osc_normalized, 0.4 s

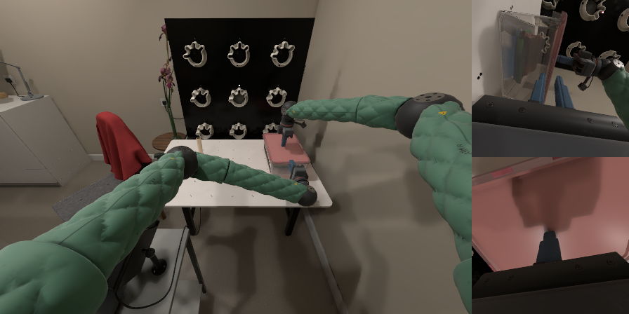R 999 -245 112, 1 0 -100, -100 -5 -1, 0. L 829 -255 101, 100 4 -3, 3 0 100, 18. Base. Head 2 36. Camera 150 0 644, 80 3 -60, 4 -100 0

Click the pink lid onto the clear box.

[0.005, 0.000, 0.028, 0.000, 0.000, 0.000, 1.00, 0.004, -0.001, -0.004, 0.000, 0.000, 0.000, 0.67, 0.000, 0.000, 0.000, 0.000, 0.000]
